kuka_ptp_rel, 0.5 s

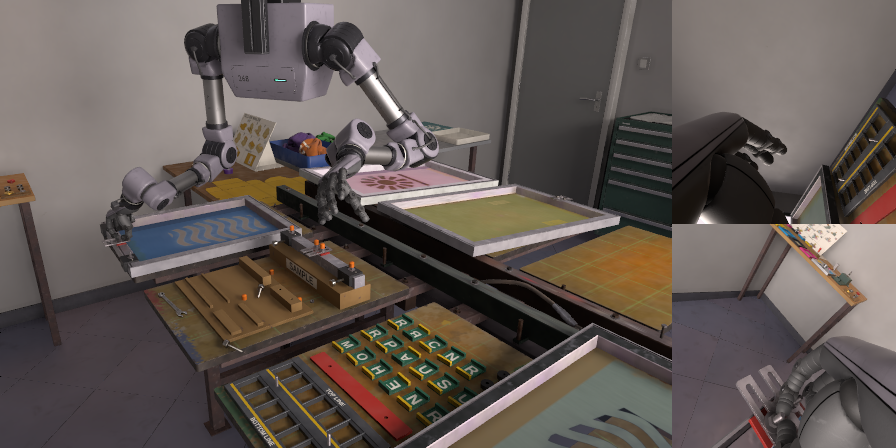R joints -11 2 96 -34 -90 100, 314 -393 37, 1 0 -100, -13 -99 0, 0, tips 13 37 108, 21 53 109, 5 45 63, -12 42 56, -28 40 51. L joints -24 35 132 -11 -51 4, 427 413 282, 42 53 -74, -90 36 -26, 96, tips 15 12 123, 26 -105 124, 5 -106 125, -16 -106 122, -40 -102 103. Torso joints 707. Base. Camera 1361 842 668, -84 -40 -36, -43 90 0

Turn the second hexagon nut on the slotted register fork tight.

R: PTP_REL {A1 -0.11, A2 0.07, A3 0.13, A4 0.06, A5 -0.04, A6 -0.01}
R: SET_thumb({thumb_x -0.1, thumb_y 1.5, thumb_z 0.3})
R: SET_index({index_x -0.3, index_y -1.8, index_z 0.3})
R: SET_ring({ring_x -0.2, ring_y 1.3, ring_z -0.6})
L: PTP_REL {A1 -0.02, A2 -0.07, A3 0.02, A4 -0.01, A5 0.00, A6 -0.06}
